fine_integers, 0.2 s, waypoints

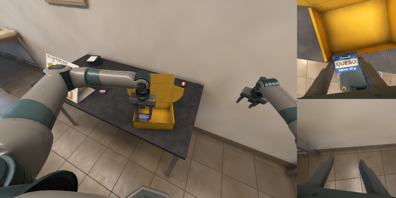R 842 -494 86, 38 -17 -91, -41 -91 0, 67. L 517 152 139, -1 0 -100, 12 -99 -1, 64. Base. Head 15 46. Camera 135 20 709, 67 18 -72, 26 -97 0
84189,-49403,8584,29161,-6202,6436,6664,51723,15229,13913,-31309,-1875,191,6407,0,0,0,2626,8028

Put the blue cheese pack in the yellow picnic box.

84164,-49402,8600,29160,-6198,6436,6664,56159,11428,12571,-31282,-3032,13,5426,-3,1,-2,2603,8027
